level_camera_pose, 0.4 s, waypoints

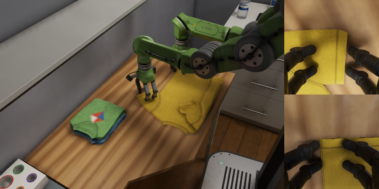R 167 786 1040, 3 100 -2, 86 -4 -50, 32, tips 18 -24 147, 18 24 147, -18 25 147, -18 -23 147. L -12 786 859, 1 100 -3, -45 3 89, 45, tips 18 31 147, 18 -31 147, -18 -31 147, -18 30 147. Base. Camera 802, -3 68 73, 100 4 0
R542697510503600498586496450032t500500500i500500500m500500500r500500500 L497697465501600497455503589045t500500500i500500500m500500500r500500500 B500500500

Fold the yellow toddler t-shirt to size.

R542697510504600498586496450013t500510497i500486496m500486496r500513496 L497697464501600497455503589024t500489497i500515496m500515496r500485496
